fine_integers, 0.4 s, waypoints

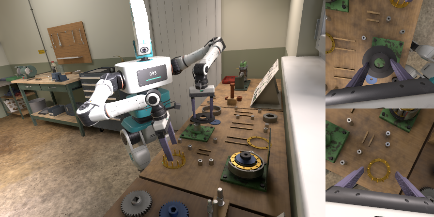R 512 -162 868, 14 15 -98, 72 -70 0, 118. L 416 129 909, 0 0 -100, -71 -70 0, 81. Base. Camera 1135 -564 1363, -80 48 -36, 56 82 -12
51168,-16162,86779,-28062,-11807,-2917,11800,41622,12870,90912,-28978,12100,50,8064,0,0,0

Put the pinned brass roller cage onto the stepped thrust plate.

51138,-16157,86789,-28056,-11807,-2931,11800,40042,9705,91176,-29023,12023,8,7079,-74,7,-2
